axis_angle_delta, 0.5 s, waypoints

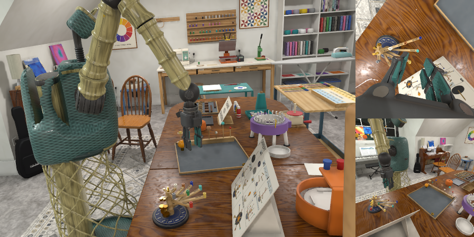R 481 -526 1043, 0 -1 -100, 98 20 0, 40. Base. Camera 133 -1646 1560, 24 92 -32, 96 -27 -8

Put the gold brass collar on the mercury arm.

position: 17.3 10.0 1.8; rotation: 0.04 -0.04 -1.00 10.9
base: 0.0 0.0 0.0
